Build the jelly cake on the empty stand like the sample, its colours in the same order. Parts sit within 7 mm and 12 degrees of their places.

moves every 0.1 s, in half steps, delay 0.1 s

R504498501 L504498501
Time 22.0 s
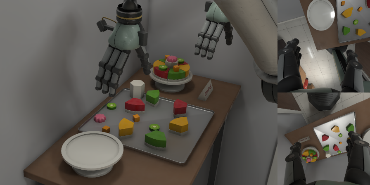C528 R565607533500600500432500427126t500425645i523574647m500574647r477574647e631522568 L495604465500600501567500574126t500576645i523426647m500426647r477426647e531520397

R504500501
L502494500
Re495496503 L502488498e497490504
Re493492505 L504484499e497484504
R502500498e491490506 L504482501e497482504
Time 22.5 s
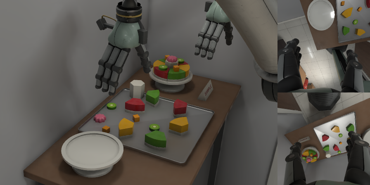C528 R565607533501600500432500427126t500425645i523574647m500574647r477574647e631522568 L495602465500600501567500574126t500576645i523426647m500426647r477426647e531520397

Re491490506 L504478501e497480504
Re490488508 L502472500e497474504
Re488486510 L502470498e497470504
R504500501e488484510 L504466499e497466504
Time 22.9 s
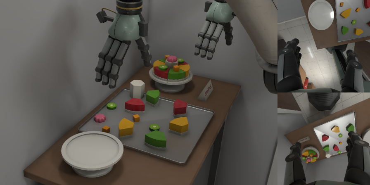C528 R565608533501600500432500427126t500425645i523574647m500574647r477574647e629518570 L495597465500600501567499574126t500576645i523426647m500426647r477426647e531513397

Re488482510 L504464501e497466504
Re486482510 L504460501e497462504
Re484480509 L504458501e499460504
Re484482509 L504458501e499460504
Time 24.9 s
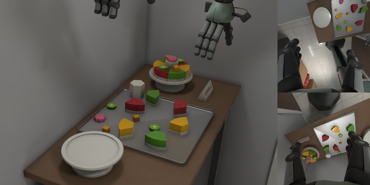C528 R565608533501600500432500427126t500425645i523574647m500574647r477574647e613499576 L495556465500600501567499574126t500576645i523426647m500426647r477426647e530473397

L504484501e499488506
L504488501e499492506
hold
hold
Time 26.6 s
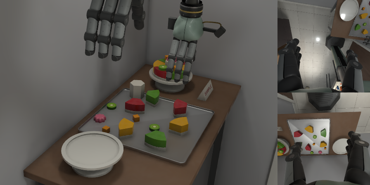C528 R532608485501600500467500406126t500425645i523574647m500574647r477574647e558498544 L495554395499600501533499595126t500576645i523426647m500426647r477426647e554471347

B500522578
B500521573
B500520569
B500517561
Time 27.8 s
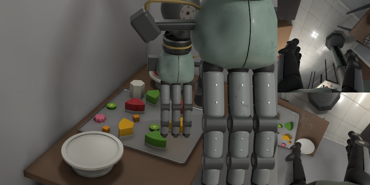C528 R521608432501600500505500400126t500425645i523574647m500574647r477574647e523498496 L520554334499600500495499600126t500576645i523426647m500426647r477426647e593470312

hold
hold
R503498517500502500500t500502500i500498500m500498500r500498500
R503498539500506500500t500505500i500495500m500495500r500495500
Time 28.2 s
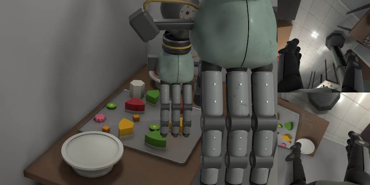C528 R521608432501600500504500400126t500425645i523574647m500574647r477574647e523498496 L520554334499600501495499600126t500576645i523426647m500426647r477426647e593471312

R503498572500512500500t500508500i500492500m500492500r500492500
R506500599500516500500t500510500i500490500m500490500r500490500
R507500615500522500500t500510500i500489500m500489500r500489500e531500604
R506500619500524502500t500508500i500489500m500489500r500489500e543500608
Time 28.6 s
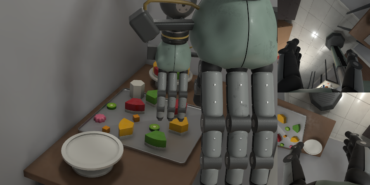C528 R521608452501600500492500400108t500436646i523562647m500562647r477562647e528498516 L520554334499600501495499600126t500576645i523426647m500426647r477426647e593471312

R506500619500524502500t500507499i500489499m500489499r500489499e551508609
R508506622500526500500t500506499i500489499m500489499r500489499e555532616
R506518617502526498500t500506500i500489500m500489500r500489500e555552610
R504532617502524500500t500507499i500489500m500489500r500489500e561554599
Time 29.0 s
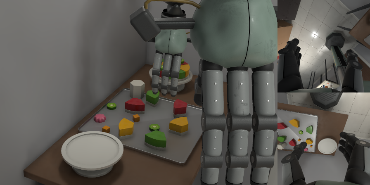C528 R522609474500600499475499403090t500442645i523550646m500550646r477550646e537501535 L520554334499600501495499600126t500576645i523426647m500426647r477426647e593470312

R504550609502520500500t500509499i500494500m500494500r500494500e557560584
R507568593502516500500t500510500i500495500m500495500r500495500e548574568
R507588571502512500500t500510500i500497500m500497500r500497500e532584547
R503602547502508500500t500501500i500498500m500498500r500498500e515588527
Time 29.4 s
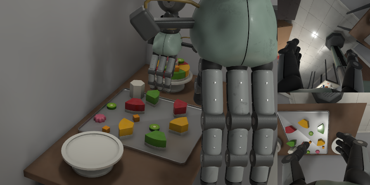C528 R523622496501600500462500408073t500451645i523542646m500542646r477542646e549516554 L520554334499600500495499600126t500576645i523426647m500426647r477426647e593470312

R501614525t500509500i500493500m500493500r500493500e498582510
R502614509t500501500i500499500m500499500r500499500e487578493 Le497500504
R502612500500500502500t500504500
R502600498t500503500
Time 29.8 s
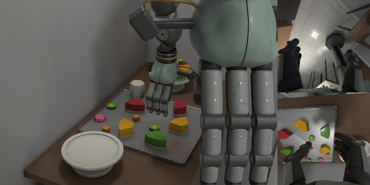C528 R523650501501600500459501409064t500456645i523538646m500538646r477538646e549537556 L520554334499600500495500600126t500576645i523426647m500426647r477426647e593471312

R504572499
R504546499t500502500
R502520500
hold
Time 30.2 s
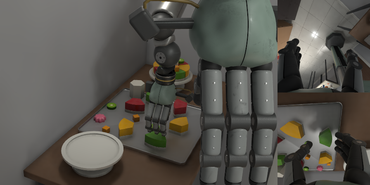C528 R523661501500600500459500409063t500459645i523539646m500539646r477539646e547543554 L520554334499600500495500600126t500576645i523426647m500426647r477426647e593471312

hold
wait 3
R502496498
hold
hold
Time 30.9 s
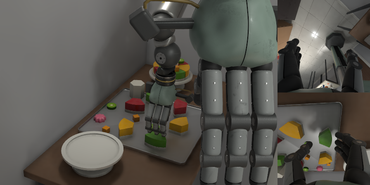C528 R523661501500600500459500409063t500459645i523539646m500539646r477539646e547543554 L520554334499600500495500600126t500576645i523426647m500426647r477426647e593471312

hold
R498502500500502500500
R492508499
R492522499
R494532497
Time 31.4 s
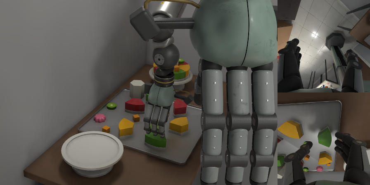C528 R522662501500600500458500409063t500459645i523539646m500539646r477539646e547544554 L520554334499600500495500600126t500576645i523426647m500426647r477426647e593471312

R496536499500502502500
R500538500
R504528501
R502518500e492506490
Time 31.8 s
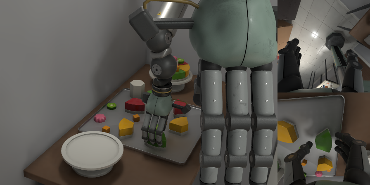C528 R521671500500600500458500409063t500459645i523539646m500539646r477539646e545548551 L520554334499600500495500600126t500576645i523426647m500426647r477426647e593471312

R502508500
hold
hold
hold
R500500500t500502500i500498500m500498500r500498500
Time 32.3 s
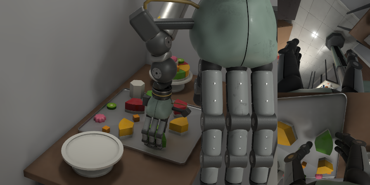C528 R521672500500600500458500409063t500459645i523539646m500539646r477539646e544549550 L520554334499600500495500600126t500576645i523426647m500426647r477426647e593470312

R500502500t500505500i500495500m500495500r500495500
R500502498
Rt500505500i500495500m500495500r500495500
Rt500505500i500495500m500495500r500495500
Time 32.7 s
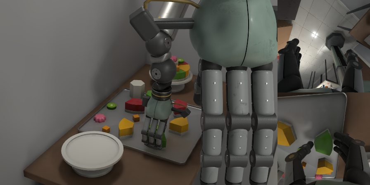C528 R521673500500600500458499409054t500463645i523535646m500535646r477535646e544549550 L520554334499600500495500600126t500576645i523426647m500426647r477426647e593470312

Rt500505500i500495500m500495500r500495500
Rt500505500i500495500m500495500r500495500
Rt500505500i500495500m500495500r500495500
Rt500505500i500495500m500495500r500495500
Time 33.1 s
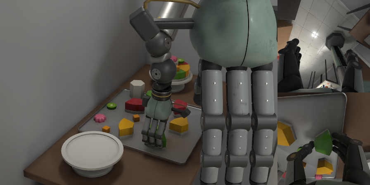C528 R521673500500600500458499409045t500467645i523529647m500530647r477529647e544549550 L520554334499600500495500600126t500576645i523426647m500426647r477426647e593470312

Rt500500499i500495500m500501500r500495500
Rt500499500i500495500m500501500r500495500
Rt500502500i500501500m500499500r500499500
R502496500t500507499i500500499m500497500
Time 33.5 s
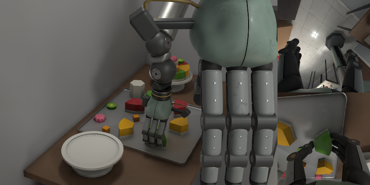C528 R521673500500600500458499409046t500466645i523525647m500530647r477526647e544549550 L520554334499600500495500600126t500576645i523426647m500426647r477426647e593470312

R502490500
R494472499500504500500i500498500
R484454497500514500500t500504499m500497499r500498499
R463440491498538500500i500497500r500497499
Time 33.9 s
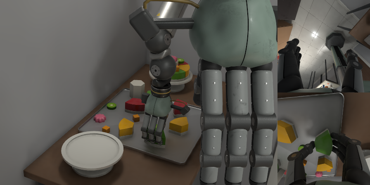C528 R519669500499600500455499411042t500469645i523527646m500530647r477527647e544548551 L520554334499600500495500600126t500576645i523426647m500426647r477426647e593470312

R439438487498560500500
R426452484500576500500e470484474
R420468481500586502500e464494465
R418478481500594502500e466506463
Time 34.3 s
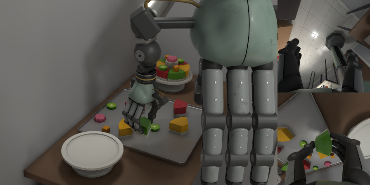C528 R506658497499600499419499441041t500469645i523526647m500529646r477526646e541544549 L520554334499600500495500600126t500576645i523426647m500426647r477426647e593470312

R422486483500594502500e465512459
R422490483500596502500e467514457
R424492484500594502500e465516451
R422494483502596502500
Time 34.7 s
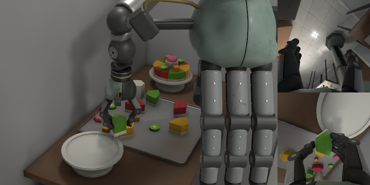C528 R488655493499600500400499508041t500470645i523526647m500529646r477526646e534546541 L520554334499600500495500600126t500576645i523426647m500426647r477426647e593470312

R426498482502590502500
R438498484499572504500
R445496488499558504500e480534454
R451496491502548502500e491560451
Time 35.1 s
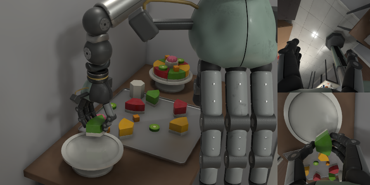C528 R472655490498600501423498564041t500470645i523526647m500528646r477526646e528550529 L520554334499600500495500600126t500576645i523426647m500426647r477426647e593470312

R465502493502538500500e497564453
R476506496500528500500e497546461
R487502495500516502500e497524475
hold
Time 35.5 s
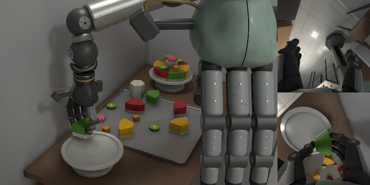C528 R464656488498600502443498582041t500470645i523525647m500528646r477526646e527561521 L520554334499600500495500600126t500576645i523426647m500426647r477426647e594471312

hold
hold
R500500498498498500500
R499506494496498497500
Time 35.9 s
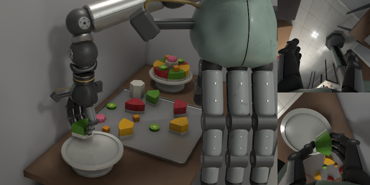C528 R464656488498600502443497582041t500470645i523525647m500528646r477526646e527562520 L520554334499600500495500600126t500576645i523426647m500426647r477426647e594470312

R501514492496498497500
R503520494
R504518499
R504512501
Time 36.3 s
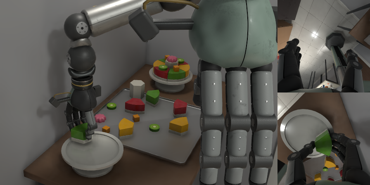C528 R464660486500600500442500582041t500470645i523525647m500528646r477526646e526564517 L520554334499600500495500600126t500576645i523426647m500426647r477426647e594470312

hold
hold
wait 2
R502500500
Rt500501500i500499500m500499500r500499500
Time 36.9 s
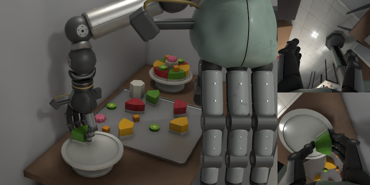C528 R464661487499600500442500582041t500470645i523525647m500528646r477526646e526565517 L520554334499600500495500600126t500576645i523426647m500426647r477426647e594470312

R504500501t500499500i500501500m500501500r500501500
hold
R504500501t500499500i500502500m500502500r500502500
Rt500498500
R502496500t500496500i500503500m500503500r500503500
R502488500t500493500i500508500m500506500r500508500
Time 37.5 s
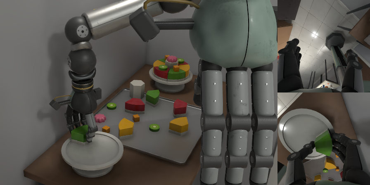C528 R464661487499600500442500582044t500468645i523527647m500530646r477528646e526565517 L520554334499600500495500600126t500576645i523426647m500426647r477426647e594470312

R502468500t500491500i500512500m500509500r500511500
R504452503t500493500
R511458508498496500500
R521474516498488500500
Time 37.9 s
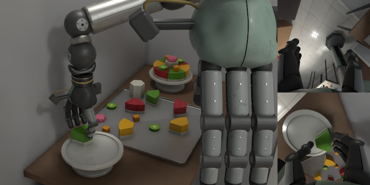C528 R464654487499600500442500582060t500460645i523538647m500538646r477538646e527562521 L520554334499600500495500600126t500576645i523426647m500426647r477426647e594470312

R540484534500474500500
R559488552500462500500e535488572
R571492564498452500500e543474583
R578498570498444500500e551472585
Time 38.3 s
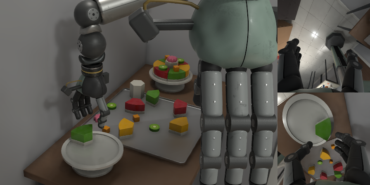C528 R474651495499600500425500567062t500459645i523539647m500539646r477539646e535558536 L520554334499600501495499600126t500576645i523426647m500426647r477426647e594470312

R580506570500440498500
R579518568500444498500
R567536557498456498500
R549550542498470500500
